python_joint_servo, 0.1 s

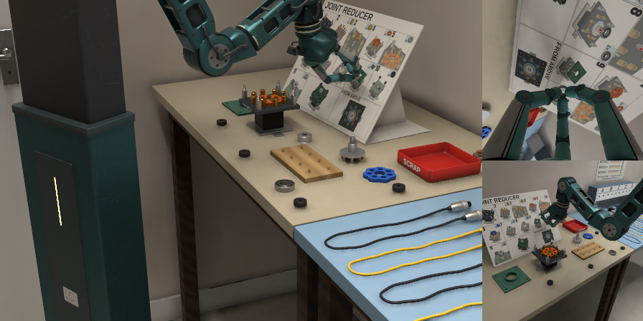R joints 18 18 103 0 -112 14, 555 -179 998, 65 -37 -66, 54 -38 75, 8, tips 0 -11 150, 12 7 150, -10 6 150. Torso joints 779. Base. Camera -900 -1110 1477, 69 61 -38, 65 -76 -3
arm.servo_j([0.320, 0.315, 1.792, 0.008, -1.949, 0.245])
arm.gripper.move(0.008)
arm.move_thumb(0.000, -0.011, 0.150)
arm.move_index(0.012, 0.007, 0.150)
arm.move_middle(-0.010, 0.006, 0.150)
torso.move(0.779)
base.move(0.000, 0.000, 0.000)

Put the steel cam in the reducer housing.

arm.servo_j([0.311, 0.310, 1.804, 0.072, -1.945, 0.402])
arm.gripper.move(0.000)
arm.move_thumb(0.000, -0.001, 0.145)
arm.move_index(-0.002, -0.002, 0.142)
arm.move_middle(0.004, -0.002, 0.142)
base.move(0.000, 0.000, -0.001)
